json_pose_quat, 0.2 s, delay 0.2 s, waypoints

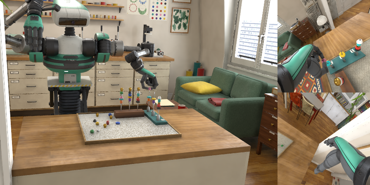R 575 -176 424, 0 0 -100, 100 0 0, 96, tips 15 -12 123, 21 106 124, 4 106 125, -13 107 122, -28 104 102. L 391 428 160, 17 0 -99, -2 -100 0, 5, tips 18 -32 107, 18 -61 108, 6 -43 68, -10 -41 60, -21 -40 54. Base. Camera 1923 -144 563, -92 30 -25, 30 95 5
{"right": {"position": [0.575, -0.176, 0.424], "rotation": [0.000, 0.708, 0.706, -0.001], "gripper": 0.096, "thumb": [0.015, -0.012, 0.123], "index": [0.021, 0.106, 0.124], "middle": [0.004, 0.106, 0.125], "ring": [-0.013, 0.107, 0.122], "little": [-0.028, 0.104, 0.102]}, "left": {"position": [0.391, 0.428, 0.160], "rotation": [0.002, 0.996, -0.009, 0.085], "gripper": 0.005, "thumb": [0.018, -0.032, 0.107], "index": [0.018, -0.061, 0.108], "middle": [0.006, -0.043, 0.068], "ring": [-0.010, -0.041, 0.060], "little": [-0.021, -0.040, 0.054]}, "base": [0.000, 0.000, 0.000]}

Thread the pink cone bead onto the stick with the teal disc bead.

{"right": {"rotation": [0.001, 0.707, 0.707, 0.000]}, "left": {"position": [0.390, 0.429, 0.129], "rotation": [0.000, 0.996, -0.008, 0.088], "gripper": 0.003, "thumb": [0.018, -0.034, 0.105], "index": [0.019, -0.057, 0.106]}, "base": [0.000, 0.000, -0.001]}
